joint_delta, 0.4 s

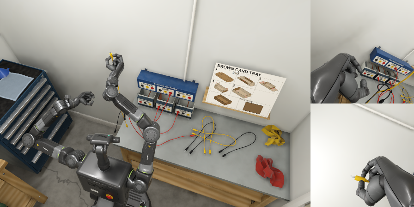R joints 149 2 -76 63 -137 63 -16, 506 108 749, 59 74 32, 78 -62 0, 1, tips 18 35 106, 19 57 108, 7 45 63, -10 43 56, -22 42 50. L joints 142 88 -92 123 -78 55 -93, 429 262 372, 31 -85 -42, -94 -34 0, 10, tips 17 -29 107, 18 -65 108, 6 -43 74, -10 -40 66, -21 -39 60. Torso joints 195. Base. Camera -314 -444 1602, 56 20 -81, 33 -94 -1

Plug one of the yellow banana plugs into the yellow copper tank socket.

R509482497463490496501499t502517490i502485490m500500500r500500500l500500500 L500500500500500500501501t500500500i500500500m500500500r500500499l500500499 B500500500
